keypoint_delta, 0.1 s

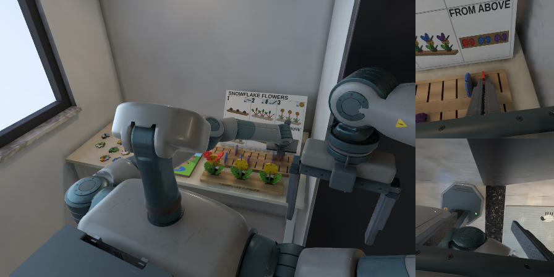R 206 424 346, 0 100 0, 90 0 -44, 128. L 315 802 1067, 17 82 55, 95 0 -31, 3. Base. Camera 845, -3 54 84, 100 5 0

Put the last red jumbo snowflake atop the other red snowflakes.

R500500500500500500500500500 L501490500495501502504501499 B500500500
